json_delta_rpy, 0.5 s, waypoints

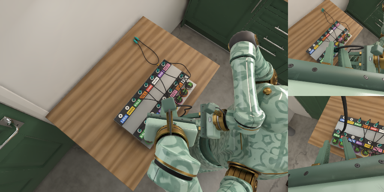R 402 135 364, 68 21 -71, 30 -95 1, 31. L 490 165 541, 17 -69 -70, -97 -26 1, 12. Base. Camera 522 321 1030, 8 -32 -95, -92 -38 5

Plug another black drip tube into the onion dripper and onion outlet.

{"right": {"position": {"x": 8.2, "y": 10.2, "z": -158.4}, "rotation": {"roll": -0.1, "pitch": 0.1, "yaw": -7.0}}, "left": {"position": {"x": 0.0, "y": 0.1, "z": -0.3}, "grip": 0.00}, "base": {"forward": 0.0, "left": -0.1, "turn_left": 0.0}}
